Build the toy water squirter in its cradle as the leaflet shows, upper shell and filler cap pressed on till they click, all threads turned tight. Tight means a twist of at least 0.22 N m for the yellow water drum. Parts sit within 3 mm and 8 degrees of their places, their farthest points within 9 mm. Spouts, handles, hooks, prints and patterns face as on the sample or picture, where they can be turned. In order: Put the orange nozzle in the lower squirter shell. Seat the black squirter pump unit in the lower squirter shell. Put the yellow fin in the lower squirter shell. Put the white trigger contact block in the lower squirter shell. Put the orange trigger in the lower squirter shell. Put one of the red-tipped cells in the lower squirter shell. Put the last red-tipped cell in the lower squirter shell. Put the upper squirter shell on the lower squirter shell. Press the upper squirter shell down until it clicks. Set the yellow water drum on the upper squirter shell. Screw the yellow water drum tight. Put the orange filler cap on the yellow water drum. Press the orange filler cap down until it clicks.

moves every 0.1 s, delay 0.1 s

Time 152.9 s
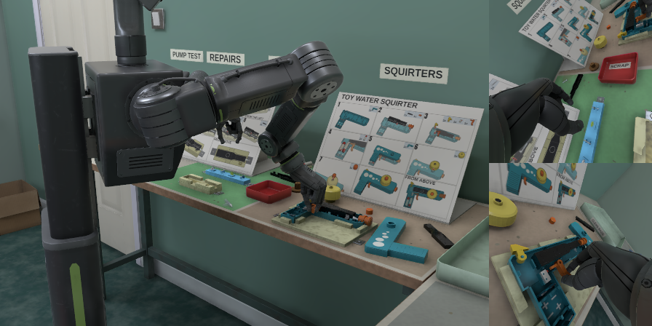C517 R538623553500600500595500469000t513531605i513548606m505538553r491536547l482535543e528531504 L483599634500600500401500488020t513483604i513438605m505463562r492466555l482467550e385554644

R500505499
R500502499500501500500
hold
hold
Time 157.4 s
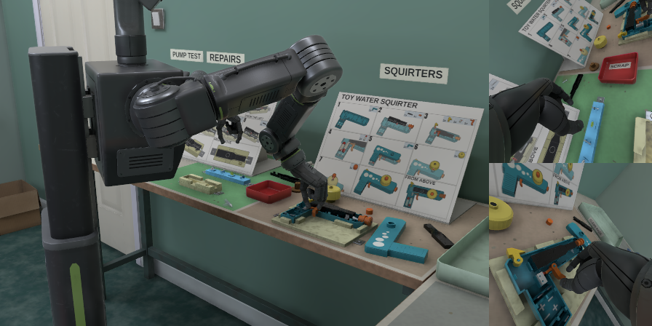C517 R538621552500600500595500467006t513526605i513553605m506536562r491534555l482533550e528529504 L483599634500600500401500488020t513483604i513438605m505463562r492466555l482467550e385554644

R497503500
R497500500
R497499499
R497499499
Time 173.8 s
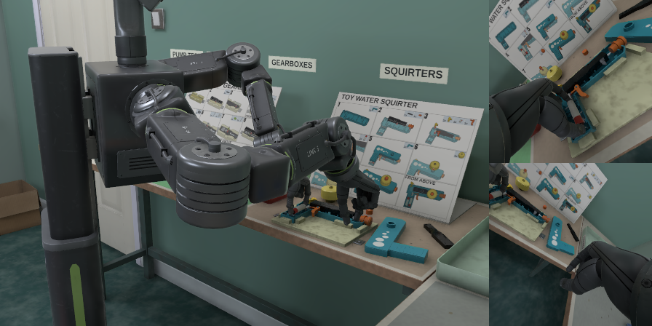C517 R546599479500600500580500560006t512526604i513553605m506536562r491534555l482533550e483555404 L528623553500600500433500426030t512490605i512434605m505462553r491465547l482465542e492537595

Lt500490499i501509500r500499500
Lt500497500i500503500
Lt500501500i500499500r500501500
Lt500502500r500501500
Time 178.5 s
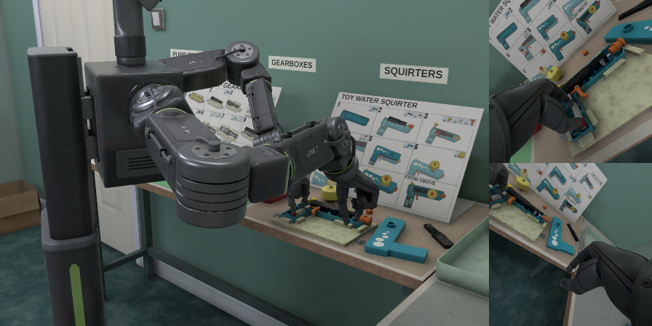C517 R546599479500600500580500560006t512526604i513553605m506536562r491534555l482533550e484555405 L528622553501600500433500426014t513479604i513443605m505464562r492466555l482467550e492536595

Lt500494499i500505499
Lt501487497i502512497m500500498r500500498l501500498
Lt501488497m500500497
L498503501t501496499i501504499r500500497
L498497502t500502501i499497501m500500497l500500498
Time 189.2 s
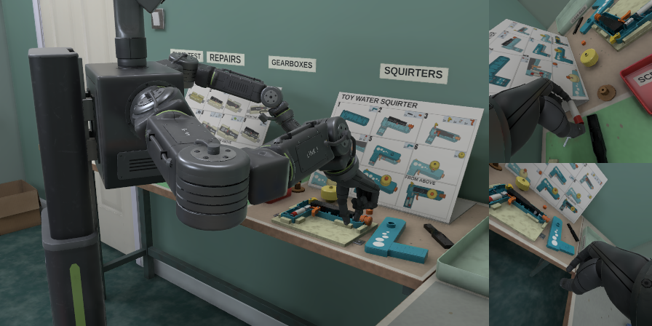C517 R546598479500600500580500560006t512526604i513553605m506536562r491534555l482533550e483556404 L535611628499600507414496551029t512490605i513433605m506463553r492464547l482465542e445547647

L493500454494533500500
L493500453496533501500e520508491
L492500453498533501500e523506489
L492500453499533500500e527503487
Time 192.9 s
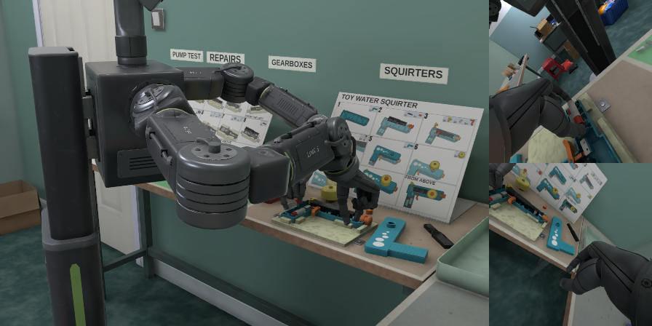C517 R546599479500600500580500560006t512526604i513553605m506536562r491534555l482533550e483555404 L525621556500600500568500573029t512490605i513433605m506463553r492464547l482465542e487551611

L499506501
hold
hold
L499500500
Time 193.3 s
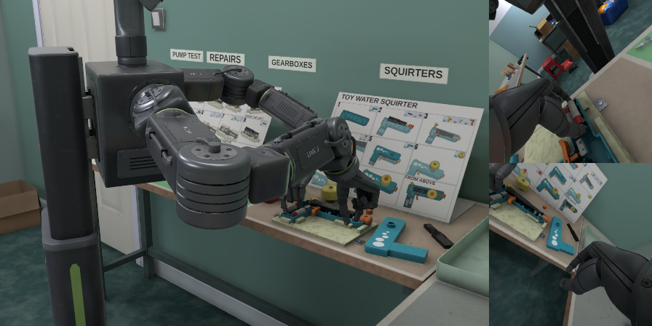C517 R546599479500600500580500560006t512526604i513553605m506536562r491534555l482533550e483555404 L525623556500600500568500573029t512490605i513433605m506463553r492464547l482465542e487552611

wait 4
L498499500
hold
hold
hold
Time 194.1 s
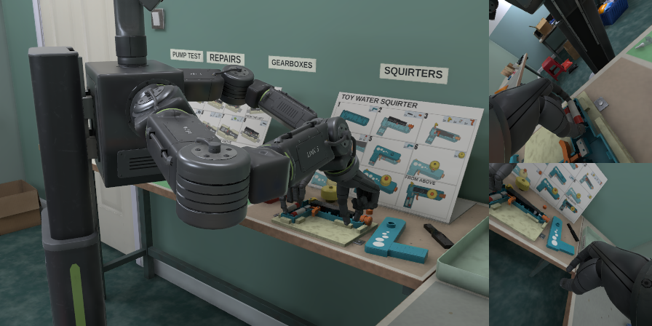C517 R546599479500600500580500560006t512526604i513553605m506536562r491534555l482533550e483555404 L525623556500600500568500573029t512490605i513433605m506463553r492464547l482465542e487552611

hold
hold
hold
hold
hold
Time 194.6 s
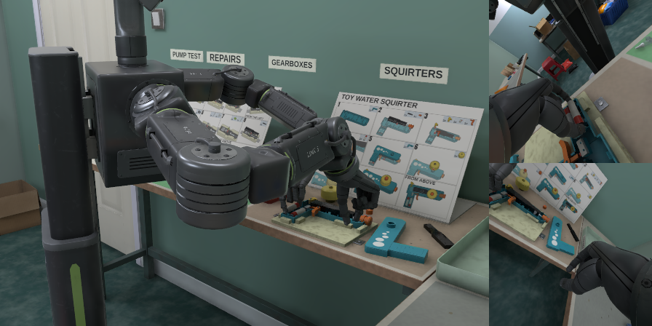C517 R546599479500600500580500560006t512526604i513553605m506536562r491534555l482533550e483555404 L525623556500600500568500573029t512490605i513433605m506463553r492464547l482465542e487552611

Lt501493500i501506500
Lt500501500i500501500
Li500499500
Lt500502500i500498500
Lt500502500i500498500
Lt500503500i500497500
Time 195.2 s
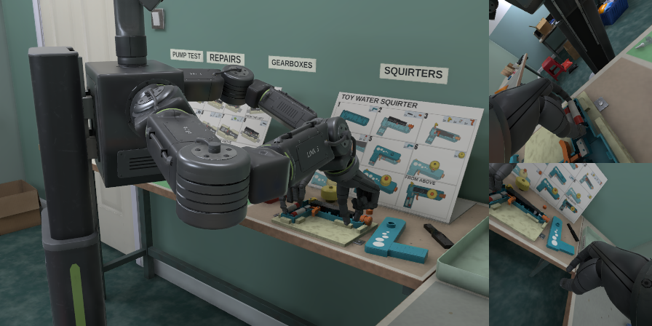C517 R546599479500600500580500560006t512526604i513553605m506536562r491534555l482533550e483555404 L525623556500600500568500573033t512492605i513431605m506463553r492464547l482465542e487552611

Li500498500
Lt500501500m500500502r500500501l500500501
L499497500m500500505r500503503l500502504
L498492500t500499500r500501505l500501503
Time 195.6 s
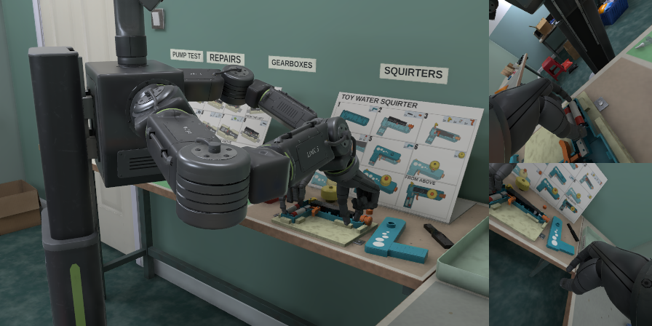C517 R546599479500600500580500560006t512526604i513553605m506536562r491534555l482533550e483555404 L525623556500600500568500573036t512494605i513429605m506463554r492465548l482465543e487552611

L498488500m500500505l501502505
L499486501m500500504r500500503l500500503
L499488501m500501504e500490500
Lr500500502l500500501e501492499
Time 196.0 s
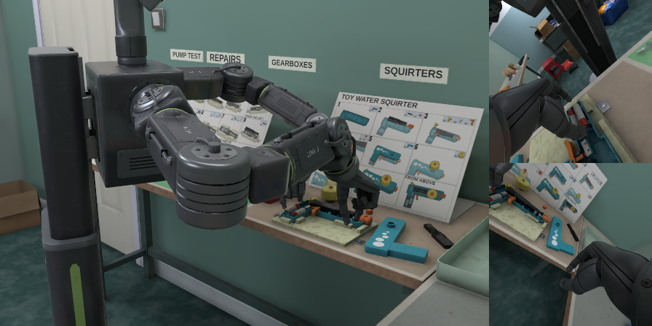C517 R546599479500600500580500560006t512526604i513553605m506536562r491534555l482533550e483555404 L525619556500600500568500573035t512493605i513429605m506463560r492466552l482467548e487550611

Lr500500503l501501502
hold
hold
hold
Lt500495500i500505500
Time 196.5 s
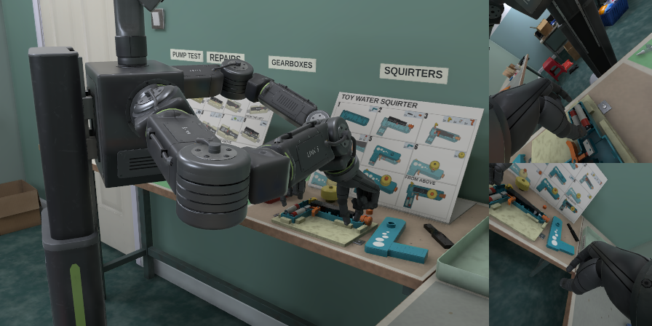C517 R546599479500600500580500560006t512526604i513553605m506536562r491534555l482533550e483555404 L525618556500600500568500573035t512493605i513429605m506464562r492466555l482467550e487548611

Lt500490500i500511500
Lt500489500i500512500
Lt500490500i500505500
Lt500497500i500504500
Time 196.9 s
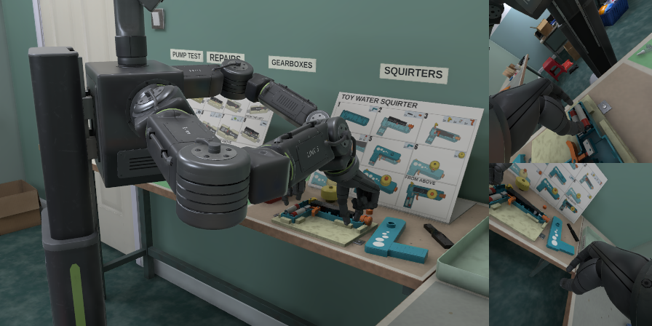C517 R546599479500600500580500560006t512526604i513553605m506536562r491534555l482533550e483555404 L525618556500600500568500573020t512484605i513439605m506464562r492466555l482467550e487548611

Lt500496500
Lt501491498i501512498r500500499l500500499
Lt500498500i500501500r499500500l500499500
Li500499500l500499500
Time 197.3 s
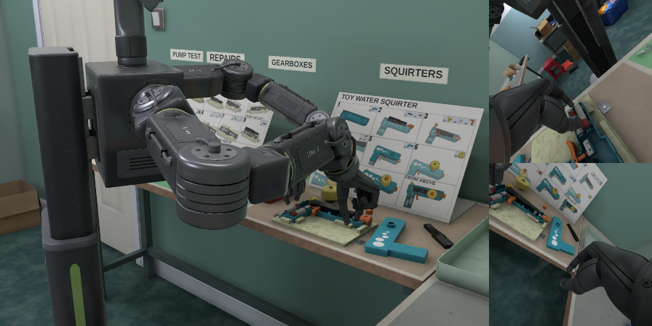C517 R546599479500600500580500560006t512526604i513553605m506536562r491534555l482533550e483555404 L525618556500600500568500573008t513476604i513447605m506464562r492466555l482467550e487548611

Ll500500501
hold
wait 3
L499501501
L500505502
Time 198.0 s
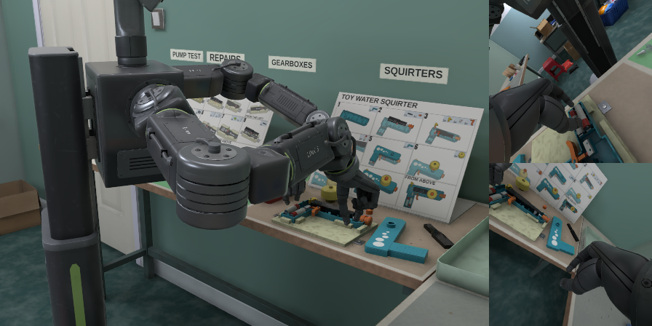C517 R546599479500600500580500560006t512526604i513553605m506536562r491534555l482533550e483555404 L525618556500600500568500573014t512479605i513442605m506464562r491466555l482467550e487548611

L500508502
L499509502
L499509501
L499509501
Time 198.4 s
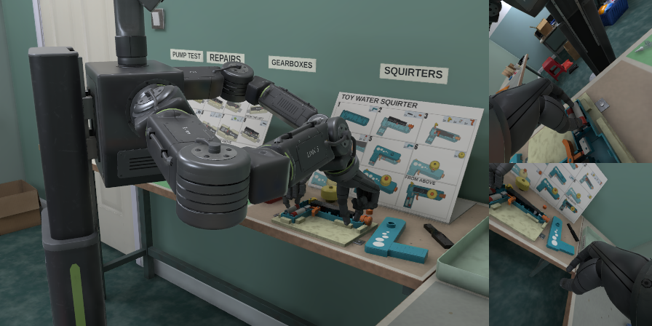C517 R546599479500600500580500560006t512526604i513553605m506536562r491534555l482533550e483555404 L525620556500600500568500573014t512479605i513442605m506464562r491466555l482467550e487550611

L499508500
hold
hold
Lt501499499
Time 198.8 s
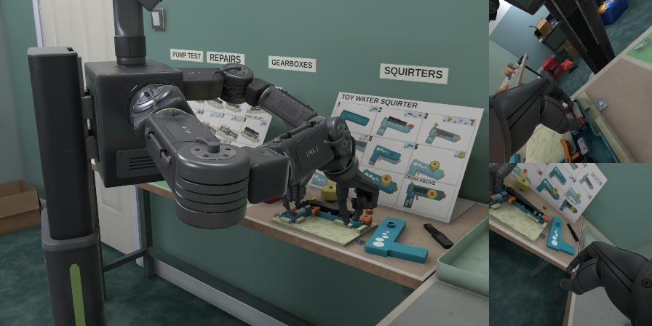C517 R546598479500600500580500560006t512526604i513553605m506536562r491534555l482533550e483555404 L525622556500600500568500573014t512480605i513443605m506464562r491466555l482467550e487551611

hold
Li499500500
hold
Lt501493499i501507499l500500499
L499504501t502483496i503517495m500500498r500500498l500500498
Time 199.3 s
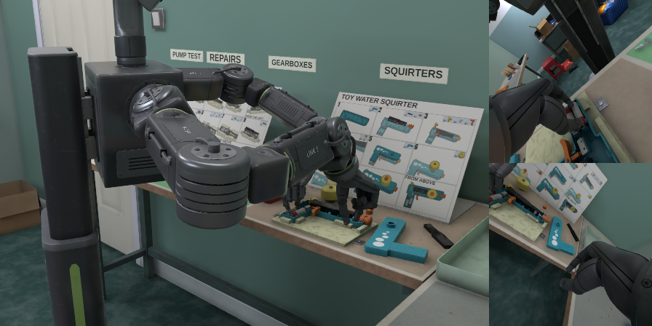C517 R546599479500600500580500560006t512526604i513553605m506536562r491534555l482533550e484555405 L525622556500600500568500573014t512479604i513443605m506464562r491466555l482467550e487551610

Lt503474491i505526490m500500497l501500498
L499500501t502481494i503518493r500500497l501500498
L498491500t499514504i498485504m499500502r500500501l500500501
L498484500m500500502
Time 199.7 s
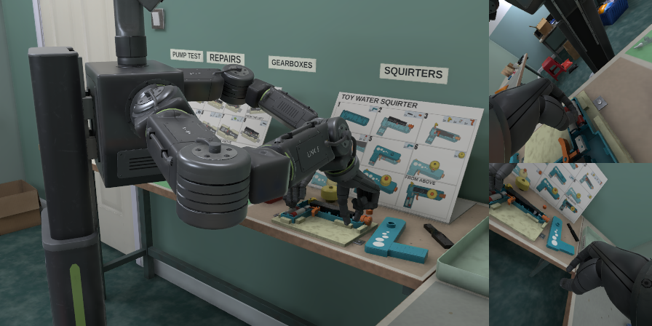C517 R547599479500600500580500560006t512526604i513553605m506536562r491534555l482533550e484555404 L525623556500600500568500573000t514465601i515457601m506464560r491467554l482467548e487552611

L499482500t499513503m500500502
L499488500
Lm500500501
hold
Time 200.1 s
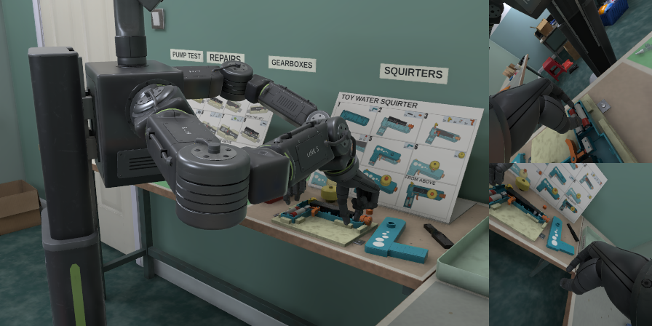C517 R546598479500600500580500560006t512526604i513553605m506536562r491534555l482533550e483555404 L525618556500600500568500573013t513478604i513443605m506464562r491467555l482467550e487549611

hold
L498494500
L498489500
L499486500
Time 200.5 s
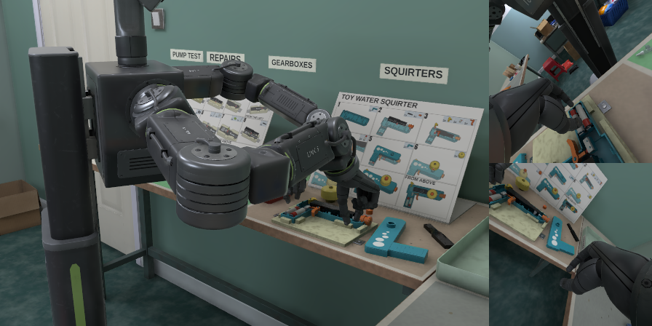C517 R546599479500600500580500560006t512526604i513553605m506536562r491534555l482533550e483555404 L525616556500600500568500573014t513479604i513442605m506464562r491467555l482467550e486548612

L499488500
L499491500
L499494501
hold
